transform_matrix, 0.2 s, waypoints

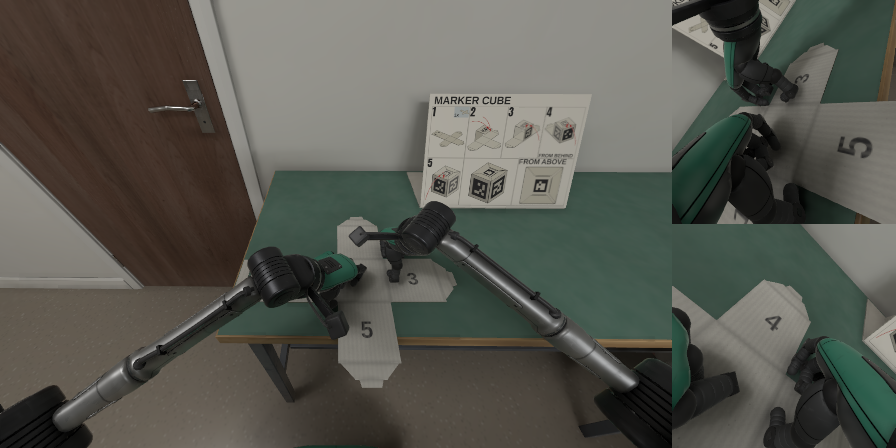R 499 -118 799, -11 -1 -99, 99 7 -12, 27, tips 17 18 107, 16 75 107, 6 43 74, -10 40 66, -21 39 60. L 427 -16 799, 8 -8 -99, -70 71 -11, 28, tips 18 -17 107, 16 -76 108, 6 -44 74, -10 -41 66, -21 -39 60. Base. Head 0 34. Camera 161 -1 1258, 72 0 -69, 0 -100 0
right matrix: -0.072 0.991 -0.115 0.499 0.997 0.071 -0.012 -0.118 -0.004 -0.115 -0.993 0.799; gripper: 0.027; thumb: 0.017 0.018 0.107; index: 0.016 0.075 0.107; middle: 0.006 0.043 0.074; ring: -0.010 0.040 0.066; little: -0.021 0.039 0.060
left matrix: -0.711 -0.699 0.077 0.427 -0.703 0.706 -0.083 -0.016 0.004 -0.113 -0.994 0.799; gripper: 0.028; thumb: 0.018 -0.017 0.107; index: 0.016 -0.076 0.108; middle: 0.006 -0.044 0.074; ring: -0.010 -0.041 0.066; little: -0.021 -0.039 0.060
base: 0.000 0.000 0.000
head: 0.001 0.592

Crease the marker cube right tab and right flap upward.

right matrix: -0.072 0.990 -0.119 0.518 0.997 0.071 -0.014 -0.106 -0.005 -0.120 -0.993 0.797; gripper: 0.028; thumb: 0.017 0.017 0.107; index: 0.016 0.077 0.108; ring: -0.010 0.041 0.066
left matrix: -0.711 -0.699 0.082 0.447 -0.704 0.705 -0.088 -0.005 0.004 -0.120 -0.993 0.797; thumb: 0.016 -0.017 0.107
head: 0.003 0.592
